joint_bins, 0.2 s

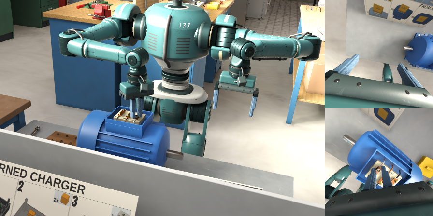R joints 86 18 -87 98 -93 92 -150, 423 -13 258, 0 0 -100, 77 -64 0, 16. L joints 108 73 -99 119 -81 94 -134, 378 316 325, 0 -1 -100, 0 -100 1, 110. Torso joints 459. Base. Camera 1507 409 850, -86 -26 -44, -31 95 5

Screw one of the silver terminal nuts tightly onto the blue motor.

128 128 128 128 128 128 129 0 128 128 128 128 128 128 128 255 128 128 128 128
